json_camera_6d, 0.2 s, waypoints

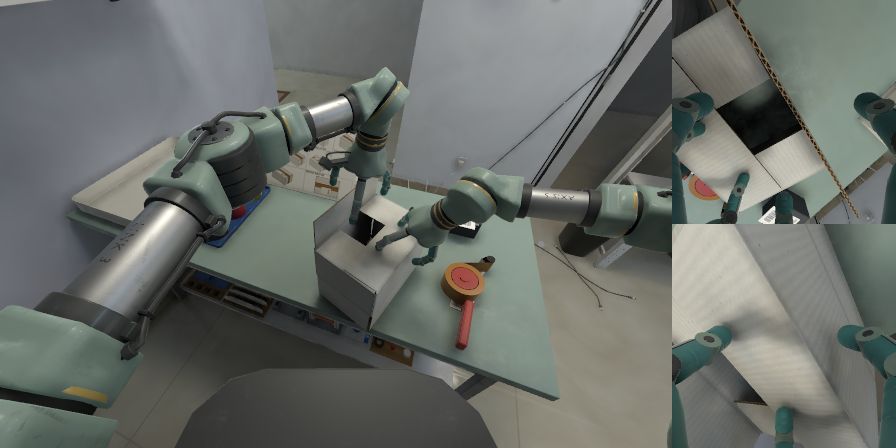R 157 46 656, -36 40 84, -22 84 -49, 100, tips 0 -57 147, 51 29 147, -51 29 146. L 50 -67 638, -11 62 78, -77 -55 33, 130, tips 0 73 147, 63 -36 147, -63 -36 147. Base. Head 0 46. Camera 709, 0 -69 -72
{"right": {"position": [0.157, 0.046, 0.656], "rotation": [0.909, 0.358, 0.215, -0.215, 0.843, -0.493], "gripper": 0.100, "thumb": [0.000, -0.057, 0.147], "index": [0.051, 0.029, 0.147], "middle": [-0.051, 0.029, 0.146]}, "left": {"position": [0.050, -0.067, 0.638], "rotation": [-0.632, 0.564, -0.532, -0.768, -0.551, 0.328], "gripper": 0.130, "thumb": [0.000, 0.073, 0.147], "index": [0.063, -0.036, 0.147], "middle": [-0.063, -0.036, 0.147]}, "base": [0.000, 0.000, 0.000], "head": [-0.001, 0.800]}

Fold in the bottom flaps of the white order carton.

{"right": {"position": [0.159, 0.049, 0.658], "rotation": [0.914, 0.350, 0.207, -0.212, 0.844, -0.493], "gripper": 0.085, "thumb": [0.000, -0.058, 0.147], "index": [0.051, 0.029, 0.147], "middle": [-0.043, 0.028, 0.147]}, "left": {"position": [0.032, -0.095, 0.607], "rotation": [-0.555, 0.602, -0.574, -0.825, -0.488, 0.285], "gripper": 0.129, "thumb": [0.000, 0.073, 0.147], "index": [0.063, -0.036, 0.147], "middle": [-0.063, -0.036, 0.146]}, "base": [0.000, 0.000, 0.000], "head": [0.002, 0.800]}
